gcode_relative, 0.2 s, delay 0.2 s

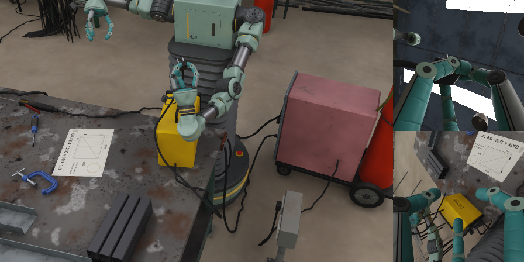R 398 -370 1214, 65 22 -73, -74 -2 -67, 62, tips 0 -39 147, 34 19 146, -34 19 147. L 518 32 1221, -54 -28 80, 72 -65 26, 20, tips 0 6 139, 11 17 133, -2 -27 139. Camera 1711 428 2003, -72 -20 -66, -28 96 1

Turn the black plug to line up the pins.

T1 G91 G1 X0.0 Y0.0 Z0.0 A0.0 B0.0 C0.0 S62.1
T2 G91 G1 X17.8 Y51.2 Z-3.3 A-7.2 B4.1 C-5.8 S29.1
T2 M100 (thumb) 0.0 0.0 -1.0
